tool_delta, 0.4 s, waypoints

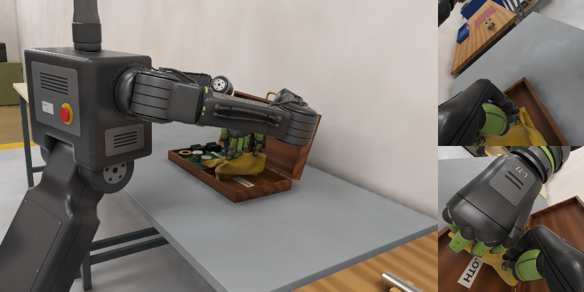R 132 412 1302, -5 100 6, -54 -8 83, 0, tips 16 38 125, 22 52 126, 3 52 126, -13 47 122, -28 49 109. L 51 413 1247, -5 100 6, -54 -7 84, 0, tips 15 -37 125, 22 -51 126, 7 -52 126, -13 -48 122, -28 -49 110. Base. Camera 522, 1 29 96, 100 -4 0

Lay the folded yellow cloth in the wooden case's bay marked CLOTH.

R499455537493500500500t506545474i496473486m502486492r500500500l500500500 L499456536493500500500t507456474i497525487m498512494r500500499l500500500 B500500500
